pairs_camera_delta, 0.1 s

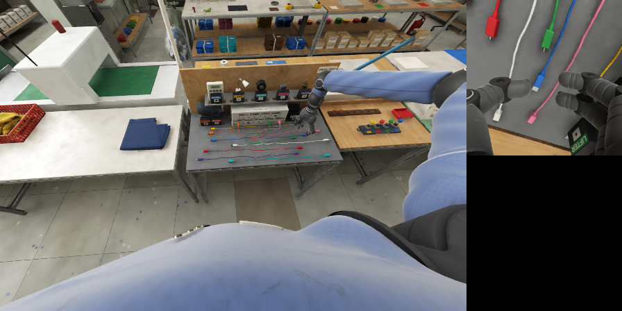R 470 -174 1051, 12 50 86, -42 -76 50, 33, tips 0 -28 158, 15 27 160, -15 27 160. Base. Camera 877, -1 -52 -85

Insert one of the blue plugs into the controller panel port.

position x=+15 y=+11 z=+16 rotation rx=+0.5 ry=+4.2 rz=+6.0 grip=+1 thumb thumb_x=+0 thumb_y=+0 thumb_z=+0 index index_x=+0 index_y=+0 index_z=+0 middle middle_x=+0 middle_y=+0 middle_z=+0 | base forward=+0 left=+0 turn_left=+0.0
